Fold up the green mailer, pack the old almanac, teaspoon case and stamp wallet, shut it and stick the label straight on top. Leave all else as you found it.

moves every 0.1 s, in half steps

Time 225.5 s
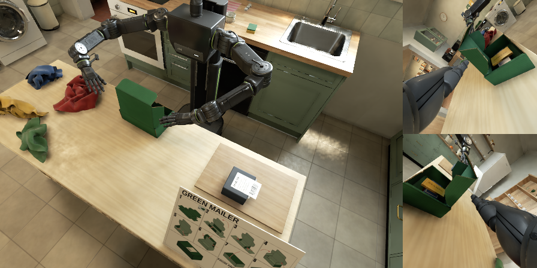C554 R372696457510596473559473424026t546587563i522621581m503629586r485621582l467604571e374667556 L481695398471596495595527482024t547413562i522381584m503371586r485379582l466398574e572648440

Le468512487
L496500493
hold
hold
hold
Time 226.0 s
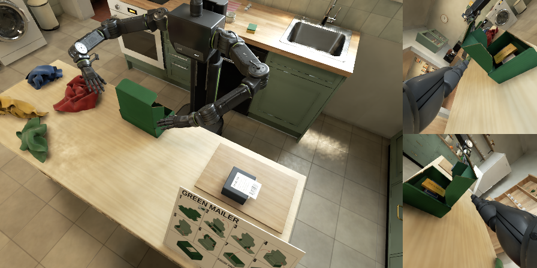C554 R372696457510596473559473424026t546587563i522621581m503629586r485621582l467604571e374667556 L478696394469595493594529481024t547413562i522381584m503371586r485379582l466398574e568649438

hold
L501498502
L501496502
hold
hold
hold
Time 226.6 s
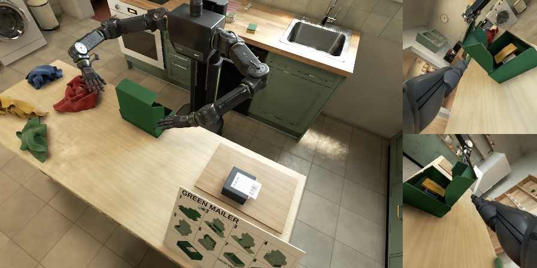C554 R372696457510596473559473424026t546587563i522621581m503629586r485621582l467604571e374667556 L478696393469595493594529481024t547413562i522381584m503371586r485379582l466398574e568649438

R533498482 L468498520502500499500
R562498464 L438498536505500497500
R573498458 L426498543507500496500e448484485
R562498464 L436498537
R549498472498498501500 L451498530
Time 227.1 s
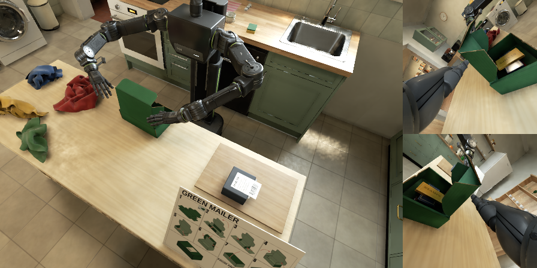C554 R384696450510596474559473424026t546587563i522621581m503629586r485621582l467604571e374668552 L466696400471596496595528482024t547413562i522381584m503371586r485379582l466398574e561647436

R541498479 L463498527
R534500486495500503500 L471500525497500502500
R534502493491500505500 L479502527493500504500
R530506510481500512500t499501500e497504530 L496506531481500512500
R527510525471500518500e496506554 L510510536471500518500
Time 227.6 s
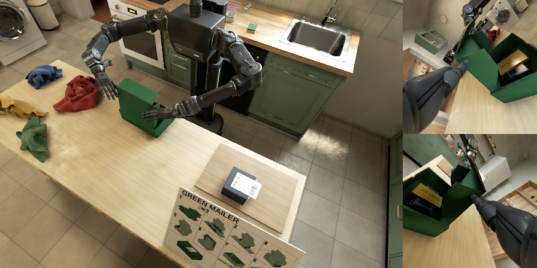C554 R391696448505594466560470426025t546587563i522621581m503629586r485621582l467604571e375669551 L460697405467594489593530480024t547412562i522381584m503371586r485379582l466398574e560646436

R525518534467500523500t500500499e496506570 L521518539466500521500
R525522536465500524500t501500499e500508568 L523522537464502522500i501498498
R524528535468500520500e502506560 L522528536468502520500
R522532531469500519500t500501500i501500500e505510553 L520532532469500519500i501498498
R521534530471500518500e506510548 L520536532471500518500t500500501
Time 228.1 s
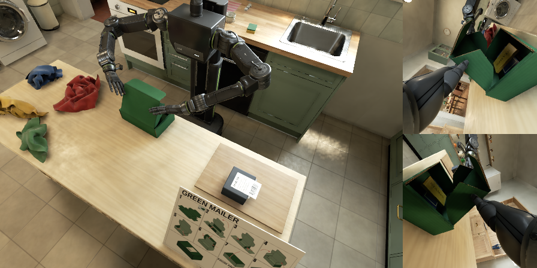C554 R395702455491582443565462435025t547588562i522621581m503629586r485621582l467604571e374670567 L465702412453582467588539471025t547413562i521379581m503371586r485379582l466398574e572650439

R518536529472498519500t500500501 L516538530471500518500i502499498
R517540527472498519500t501499501 L515540528469500519500i502500499
R514540522474500518500 L514540522471500518500t501501500
R508530514481500512500t499500500i501500499 L510530513479500511500t499500500i502500499
R504516507t501500500i501500499 Li503499497
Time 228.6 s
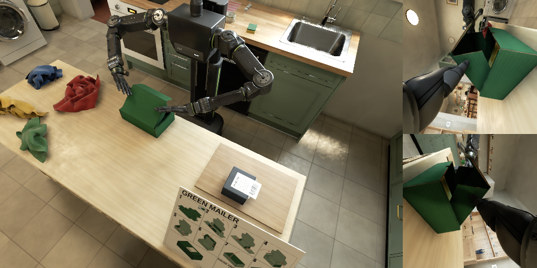C554 R398709459483568428570458443025t548587562i522621581m503629586r485621582l467604571e376673575 L467709417444567452583543463026t548414563i522380582m503371586r485379582l466398573e579663444

Rt499500500i501499499 Li503499497
Ri501500499 Li503499496l500500499
Ri501500498
Ri501501497 Li502498495
R499500503503502501500i502501496 L504500500502500499500t498499500i501499496l501500500
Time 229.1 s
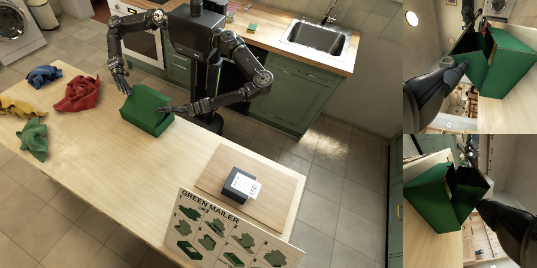C554 R398709459483568428571457443025t548587562i522620583m503629586r485621582l467604571e376673575 L467709417444567452583542463026t548414563i524379578m503371586r485379582l467400575e579664444

R496504509513502494500i502502495 L517494494509500495500l500497497
R494504518525502487500t500500501i502502495 L530488488516500488500
R495502519533502482500i502503494 L542478493522498482500t498499500i500500502
R500498519536502478500t499501500i502501498 L549470503525498480500t500499500i499501504l500500499e523438507
R502496515536502478500i501500500 L551464514527498479500l500500499
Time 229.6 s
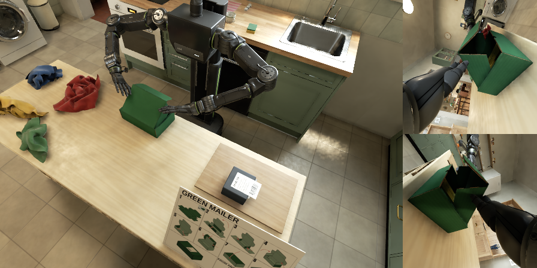C554 R397710463491583444565463434026t547587563i523623576m503629586r485621582l467604571e375671574 L475706416452579462587538469025t546413563i524379579m503371586r485379582l467398573e582658446

R504494514536504478500i501499502 L552462520528498476500t501500500i499502503
R503494512537502480500i501499503 L553460521529498475500i499501502
R505492511537502480500t501500500i501498503 L552460524529498475500t501500500
R505492511536502478500i501498504 L552460524529498475500
R506492510536502478500 L551462525528500476500t501500500i500499500
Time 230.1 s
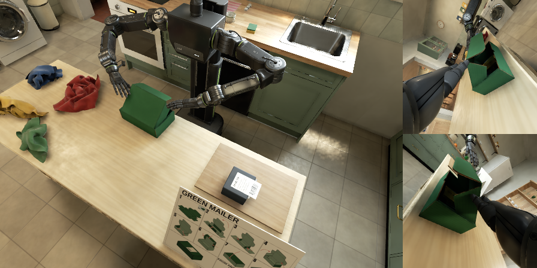C554 R399709466505595470558473423026t547587562i523623578m503629586r485621582l467604571e374669570 L487698422468593480593528478025t548413562i522380582m503371586r485379582l467397571e589649450

R505492509536502478500t501500500i500498504 L549462526528500476500t499500500
R505490509537502480500t499500500i500497504 L545464531528500476500
R507490507537502480500 L529470550527500479500
R507490507537502480500t498501500 L510478569525500483500
R508490505536502478500i500497503e498494459 L486492584517502490500e491484494
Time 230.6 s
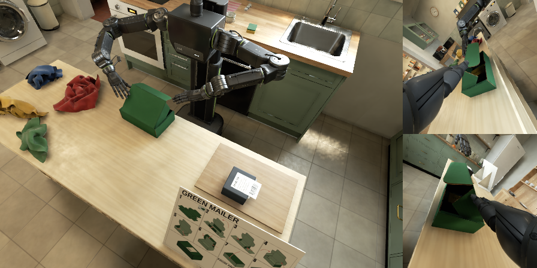C554 R400707469521598498553487417026t547587562i523622580m503629586r485621582l467604571e374669563 L494691433483598499597517482026t547413562i522379581m503371586r485379582l467397571e592647453

R509490504536502478500i500497503 L467502588510504494500
R512490500537502480500i500497504 L454512589
R517490497535502481500t501500500i500497503 L447516589503504501500
R533492485528502485500i500497504 L442522585502502503500
R553496472521502489500 L440526582e438478461
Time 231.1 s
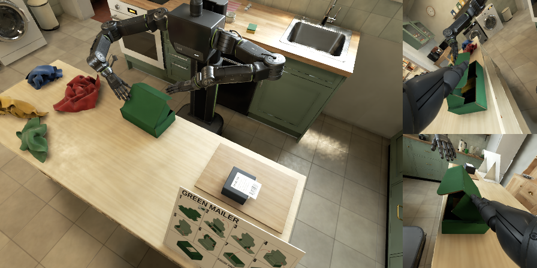C554 R405705468536591522551500414024t547587562i522620582m503629586r485621582l467604571e374669553 L482695452484599503597516481026t547413562i522379581m503371586r485379582l467397571e586644448

R569498460513500494500t499500500 L438530578e422474457
R575500454510500496500 L434534576
R579500454507500496500i501498501 L431536575
R576500456505500497500 L435534570
R554500469 L455522549
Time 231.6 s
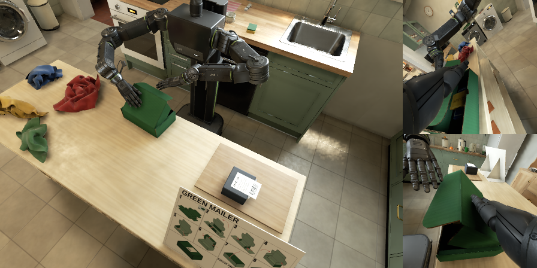C554 R421705458540587528551505414025t546587562i522620581m503629585r485621582l467604571e378671539 L468703467484599503597516481026t547413562i523379581m503371586r485379582l467397571e566641438

Ri502499502 L478510525
R511500498i502499501
Ri502498502 L500500504499502503500
hold
Ri501497503
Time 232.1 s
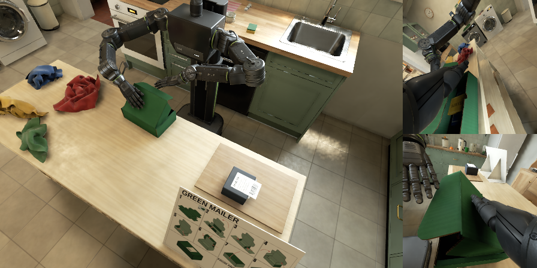C554 R423705457540588528551504414025t546587562i523620581m503629585r485621582l467604571e379671537 L466703469483598503596517480026t547413562i522379581m503371586r485379582l467397571e562643437

hold
R506498506500502500500i500497503e497490502 L503506498
R511498510500504500500e496492505 L509512495500504500500
R513500510i500498503 L509518492
R513500510501504502500i500498503 L508520490500506500500
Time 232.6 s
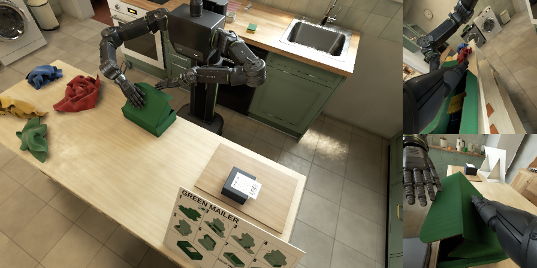C554 R425705458540588527549504413024t546587562i522620582m503629585r485621582l467604571e378670538 L467706468483598504596518478026t547413562i522379581m503371586r486378582l467397571e563643437

L504522491
R508502505i501499501 L500522493r499500500
R504502502 L498524492
R504502502498498501500i502500501 L496524493l499500500
L495522491l499500500
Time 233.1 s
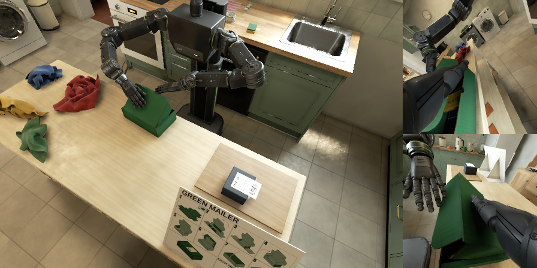C554 R426706458540588526548504412025t546587562i522620582m503629585r485621582l467604571e378670539 L466711466483598504596518477026t547413562i522379581m503371586r485378582l467396570e562646436

R501502502 L494520490
R501502502499498503500i501498502 L494518490l499501501
Ri500497503 L491518489
R502500503i500498502 L491516489l498501502
R502502503498500501500i500499500 L491514489
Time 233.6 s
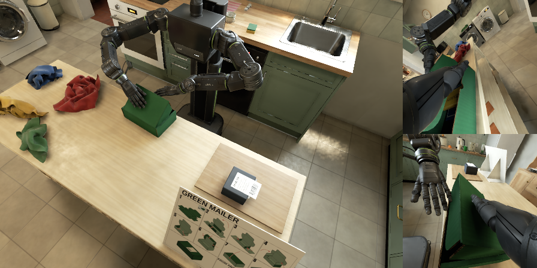C554 R426706458539589526548504413024t546587562i523619583m503629585r485621582l467604571e378670539 L465715463482598504596518477026t547413562i522379581m503371586r485378582l467395570e560648436

Ri500500499 L493512488l498502503
R499502503499500503500i500501499 L492510491l497502502
L495508491l497503503
R501500502i500500501 L498504497
Rm500499501
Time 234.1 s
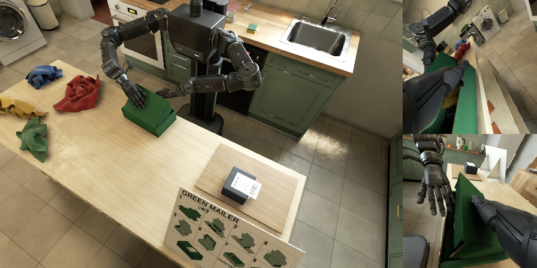C554 R426706459538589525548504412026t546587562i523621581m504630585r485621582l467604571e378670539 L463717461483598504596518476026t547413562i522379581m503371586r485378582l467398574e559648435

hold
Ri499497503
R502502503500498500500 L501502502
R504508507496496505500i499498502m500499502 L499508506502490499500l497499498
R507514512492494510500i500500499 L495512508502484499500
R506518513490492513500i500499500m500498502 L494510506500484500500l496499497
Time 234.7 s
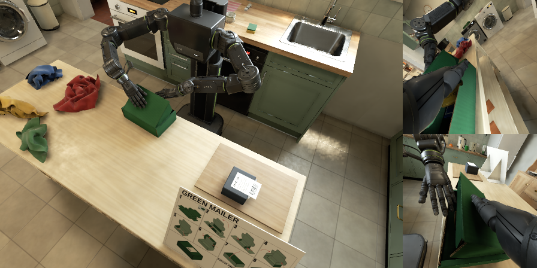C554 R426708459535591522550503413026t546587562i522622579m503631584r485622582l467604571e378671540 L463718462483598503597517482026t547413562i522379581m503371586r485378582l467399575e559651435

R506518510492492514500m501498502
R504518507494492513500i501499502m502498502 Ll496498496
R504518507494494513500i501498503m502496504 L503498501l496498495
R504518507493494511500i502498503m502495505 L504498502l497497494
R504520507496492512500i502496505 L506498506l497496493
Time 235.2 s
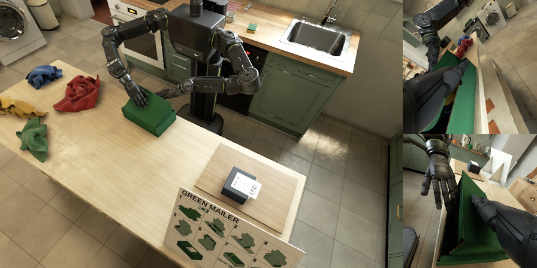C554 R426711460526595516552500415028t546587562i522624577m503632581r485622581l467604571e377671542 L463719462483599503597517484026t547413562i522379581m503371586r485378582l467400576e559654435

R504520507496492512500m502494508 L505498509l496495491
R503518505497492511500m503492509r501499501 L507496512l496495490
Ri502495506 L516492523l496494490
R503512505501496506500i502494506m503493508 L531486528l496495490
R504516507501494509500i501494507m503494507r500499501 L555476506500492504500l497495492
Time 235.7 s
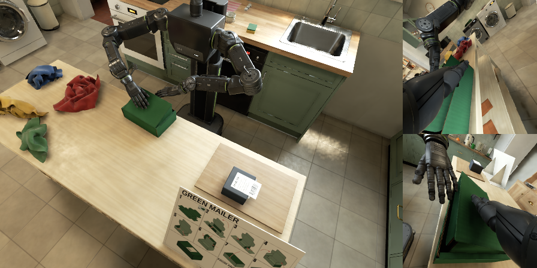C554 R425713460521597512555499416026t546587562i523621581m504630583r486622582l467604571e377672543 L467717466483598502597518484026t547413562i522379581m503371586r485378582l465394566e562656436

R505520509497494514500m502494507 L576466475500484507500e603480538
R504520507494492513500i500495505m502494507 L589462446502478511500l501501502
R502520508494494513500i500498503m502493507 L589460431501476513500l502503507
R500522507496494509500r500501500 L571460424499474517500l503505509
R497522507i499501499 L547460424496470524500l502503505
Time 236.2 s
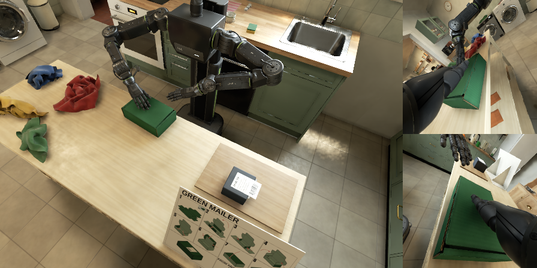C554 R426718461512599508558500419023t546587562i523617586m505628586r485622582l467604571e377672544 L484709453472596498596528502026t547413562i522379581m503371586r485378582l466396571e588652449

R496520505500498504500i499502498m501494506 L520464434493470528500
R496518505500498504500r500501499 L501468441493470530500
R499502503i500503496m500494507 L487472449491470531500
R503484501i500502497r499499500 L481474453489470532500
R504460500i500503496m499494507r499500500 L477474455490472534500
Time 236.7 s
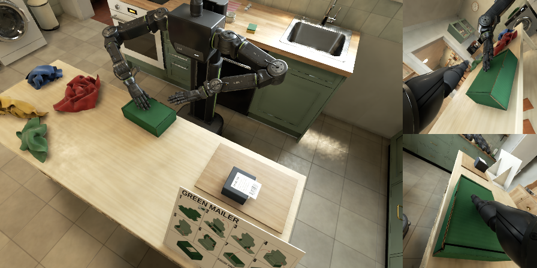C554 R425718461511599508559500419022t546587562i522618585m505626589r485622581l467604571e377673544 L483702439453587483584550521026t547413562i523379581m503371586r485378582l467397571e595657456

R500442504i500503497m499495505r500499500 L476472456489472535500
R480434521498500504500m499501498r500499501 L477472458489472535500
R459438540497500507500i500502497m499505495 L475470459489472535500
R437448558494498509500i500502497m499505494e481464573 L473470460489472535500
R421458567493498511500i500500499m500503496e483464588 L474472462490472534500
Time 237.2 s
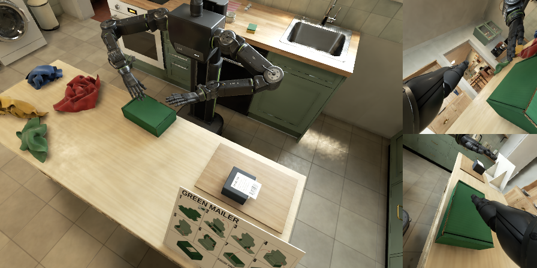C554 R417705468506600505559500419025t546587562i522621580m504628587r485621582l467604571e374667551 L477696429438570465563571532026t547413562i523379581m503371586r485378582l467397571e593665455

R413466572491498512500e489464596 L483482473493480523500
R416472570493498511500i500499501m500501499 L493490488496490512500
R442480550495500508500
hold
R493496507
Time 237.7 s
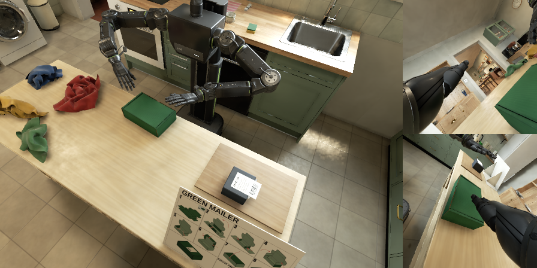C554 R404700479500600500560500420025t546587562i522620581m504629585r485621582l467604571e373661568 L475693426435564460555577534026t547413562i522379581m503371586r485378582l467397571e590668453

L500502500
hold
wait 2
R502498503
R500500504
L502500503
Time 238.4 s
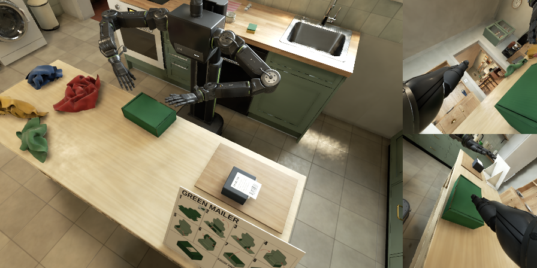C554 R403700479500600500559500420025t546587562i522620581m504629585r485621582l467604571e373661568 L475694426435564460555577534026t547413562i523379581m503371586r485378582l467397571e590669453

Le498492497
R501498502
hold
hold
Le502510503
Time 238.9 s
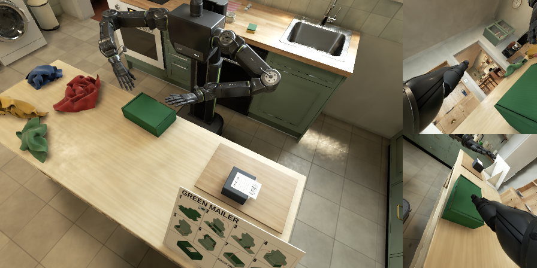C554 R403700479500600500559500420025t546587562i522620581m504629585r485621582l467604571e373660568 L475694426435564460555577534026t547413562i522379581m503371586r485378582l467397571e590667453

L501498502e504524510
Le503540517
Le504548521
Le503552524
Le502556527
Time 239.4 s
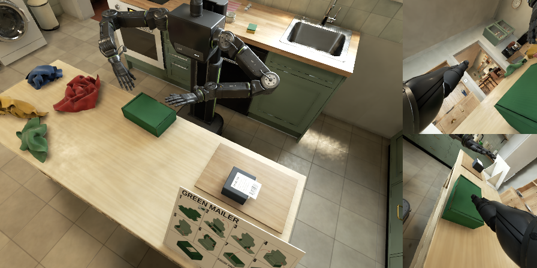C554 R403700479500600500559500420025t546587562i522620581m504629585r485621582l467604571e373660568 L475694426435564460555576534026t547413562i522379581m503371586r485378582l467397571e591675456

Le499560529
Le497564533
Le493566535
Le488568538
Le485568540
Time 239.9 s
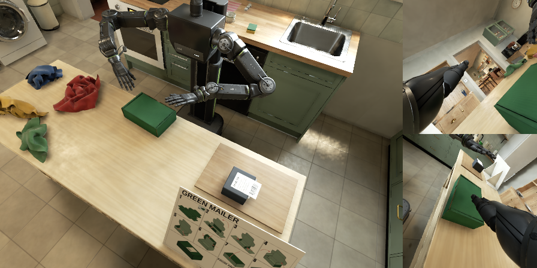C554 R403700479500600500559500420025t546587562i522620581m504629585r485621582l467604571e373661568 L475694426435564460555576534026t547413562i522379581m503371586r485378582l467397571e590689464

Le485554533
hold
hold
hold
hold
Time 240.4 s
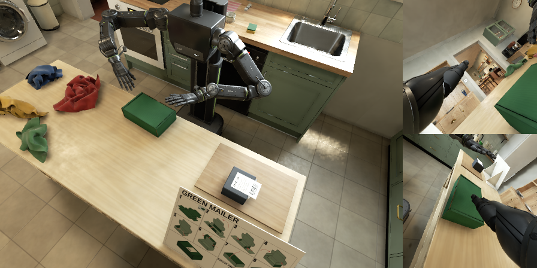C554 R403700479500600500559500420025t546587562i522620581m504629585r485621582l467604571e373660568 L475694426435564460555577534026t547413562i522379581m503371586r485378582l467397571e589696468

B500502500
B499506499
B498512497
B497518495
B497524494
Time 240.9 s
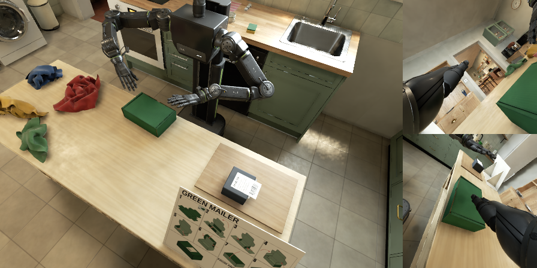C554 R408700478500600500559500419025t546587562i522620581m504629585r485621582l467604571e377660568 L479694424435564460555577533026t547413562i523379581m503371586r485378582l467397571e593696465

B496529493
B495535491
B494540490
B493545489
B493550488
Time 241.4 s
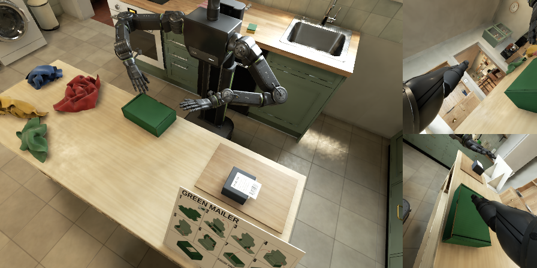C554 R425700473500600500556500417025t546587562i522620581m504629585r485621582l467604571e396660565 L494694417433564463556577531026t547413562i522379581m503371586r485378582l467397571e608696455

B492555486
B492558485
B492561485
B491565484
B490568483
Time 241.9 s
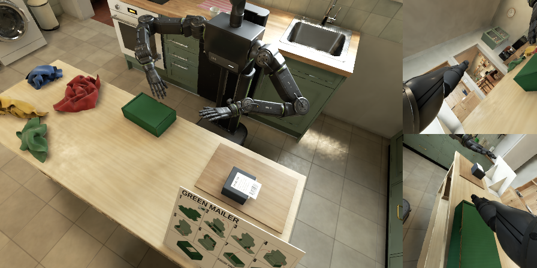C554 R451700465500600500551500414025t546587562i522620581m504629585r485621582l467604571e427660558 L517694405431564467558577528026t547413562i523379581m503371586r485378582l467397571e632696437

B490570483
B490571483
B490572482
B490573482
B490574482
